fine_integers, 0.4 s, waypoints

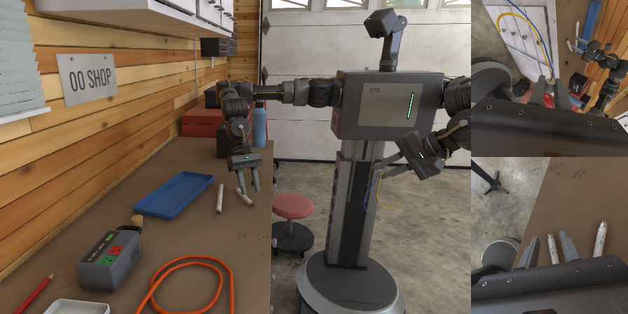R 451 -510 59, 43 26 -87, 51 -86 0, 39. L 575 -156 197, -39 -66 -64, -33 -55 77, 18. Camera 1323 -445 492, -93 -12 -34, -13 99 0
45074,-51024,5935,-28034,-7713,-7520,3897,57458,-15558,19745,22023,-6062,-2830,1810

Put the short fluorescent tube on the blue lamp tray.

46487,-50069,2413,-28021,-7734,-7519,2664,57474,-15537,19754,22024,-6064,-2819,17
